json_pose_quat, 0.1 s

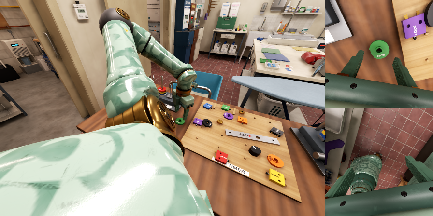R 444 -281 175, 0 0 -100, 0 -100 0, 110. L 247 549 61, 0 0 -100, 37 -93 0, 63. Base. Head 83 38. Camera 96 86 476, 9 78 -62, 99 -12 0
{"right": {"position": [0.444, -0.281, 0.175], "rotation": [0.000, 1.000, 0.000, 0.000], "gripper": 0.110}, "left": {"position": [0.247, 0.549, 0.061], "rotation": [0.002, 0.983, 0.186, -0.001], "gripper": 0.063}, "base": [0.000, 0.000, 0.000], "head": [1.452, 0.670]}

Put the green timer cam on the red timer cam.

{"left": {"position": [0.247, 0.549, 0.059], "rotation": [0.002, 0.983, 0.186, 0.000]}, "head": [1.451, 0.670]}
